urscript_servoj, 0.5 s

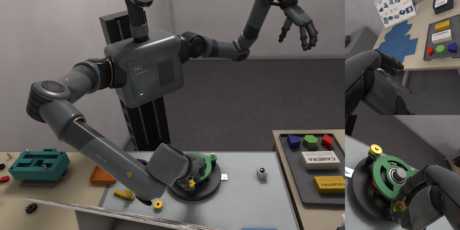R joints 96 62 -112 80 -27 70 72, 538 -129 76, 3 1 -100, -49 87 -1, 17, tips 17 30 123, 25 63 124, 6 63 124, -13 40 61. L joints -1 64 56 123 80 -113 11, 371 503 282, 0 0 -100, -100 0 0, 96, tips 17 13 122, 29 -106 123, 6 -107 125, -18 -107 121. Torso joints 588. Base. Camera 941 -355 663, -73 36 -58, 52 85 -12
servoj([1.6790, 1.0749, -1.9472, 1.3981, -0.4745, 1.2155, 1.2620]) # right
rq_move(211) # right
set_thumb([0.017, 0.030, 0.123]) # right
set_index([0.025, 0.063, 0.124]) # right
set_middle([0.006, 0.063, 0.124]) # right
set_ring([-0.013, 0.040, 0.061]) # right
servoj([-0.0186, 1.1126, 0.9794, 2.1499, 1.4009, -1.9746, 0.1976]) # left
rq_move(0) # left
set_thumb([0.017, 0.013, 0.122]) # left
set_index([0.029, -0.106, 0.123]) # left
set_middle([0.006, -0.107, 0.125]) # left
set_ring([-0.018, -0.107, 0.121]) # left
set_torso([0.588])
set_base([0.000, 0.000, 0.0000])

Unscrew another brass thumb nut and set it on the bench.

servoj([1.7258, 0.7320, -1.9507, 1.0784, -0.7426, 1.7655, 0.4462]) # right
rq_move(249) # right
set_thumb([0.019, 0.049, 0.116]) # right
set_index([0.024, 0.056, 0.122]) # right
set_middle([0.006, 0.054, 0.120]) # right
set_ring([-0.013, 0.041, 0.057]) # right
servoj([-0.0191, 1.1118, 0.9812, 2.1481, 1.4015, -1.9755, 0.1956]) # left
set_base([0.000, 0.000, 0.0001])
